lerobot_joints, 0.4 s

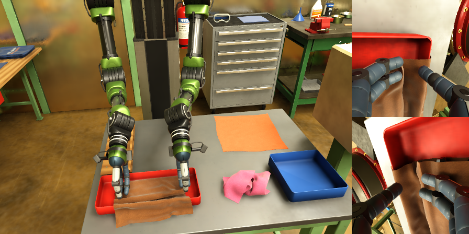R joints -16 25 67 -37 -23 -138, 781 -56 905, 56 7 -83, -83 2 -56, 25, tips 0 -20 145, 12 24 147, -12 20 147. L joints -10 21 77 -28 -36 -151, 752 152 907, 44 7 -89, 89 9 45, 21, tips 0 20 146, 12 -19 147, -12 -19 147. Torso joints 658. Base. Camera 1353 162 1560, -84 -4 -54, -3 100 -4
{"right_j1.pos": -16.3, "right_j2.pos": 25.0, "right_j3.pos": 67.4, "right_j4.pos": -36.6, "right_j5.pos": -22.7, "right_j6.pos": -137.8, "right_grip.pos": 19, "right_thumb_x.pos": 0.0, "right_thumb_y.pos": -19.8, "right_thumb_z.pos": 145.3, "right_index_x.pos": 11.5, "right_index_y.pos": 24.2, "right_index_z.pos": 147.1, "right_middle_x.pos": -11.5, "right_middle_y.pos": 19.5, "right_middle_z.pos": 146.7, "left_j1.pos": -10.2, "left_j2.pos": 21.3, "left_j3.pos": 77.0, "left_j4.pos": -27.8, "left_j5.pos": -35.6, "left_j6.pos": -151.4, "left_grip.pos": 17, "left_thumb_x.pos": 0.0, "left_thumb_y.pos": 19.8, "left_thumb_z.pos": 145.6, "left_index_x.pos": 11.5, "left_index_y.pos": -18.6, "left_index_z.pos": 146.5, "left_middle_x.pos": -11.5, "left_middle_y.pos": -19.0, "left_middle_z.pos": 146.5, "t1.pos": 657.5, "forward.pos": 0.0, "left.pos": 0.0, "turn_left.pos": 0.0}

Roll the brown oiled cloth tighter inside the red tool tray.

{"right_j1.pos": -15.9, "right_j2.pos": 28.9, "right_j3.pos": 67.3, "right_j4.pos": -21.2, "right_j5.pos": -35.7, "right_j6.pos": -153.8, "right_grip.pos": 17, "right_thumb_x.pos": 0.0, "right_thumb_y.pos": -19.4, "right_thumb_z.pos": 145.4, "right_index_x.pos": 11.5, "right_index_y.pos": 19.1, "right_index_z.pos": 146.5, "right_middle_x.pos": -11.5, "right_middle_y.pos": 19.9, "right_middle_z.pos": 146.7, "left_j1.pos": -10.3, "left_j2.pos": 23.8, "left_j3.pos": 77.2, "left_j4.pos": -20.8, "left_j5.pos": -44.7, "left_j6.pos": -157.3, "left_grip.pos": 17, "left_thumb_x.pos": 0.0, "left_thumb_y.pos": 19.6, "left_thumb_z.pos": 145.6, "left_index_x.pos": 11.5, "left_index_y.pos": -17.9, "left_index_z.pos": 146.7, "left_middle_x.pos": -11.5, "left_middle_y.pos": -19.4, "left_middle_z.pos": 147.2, "t1.pos": 657.5, "forward.pos": 0.1, "left.pos": -0.2, "turn_left.pos": 0.0}
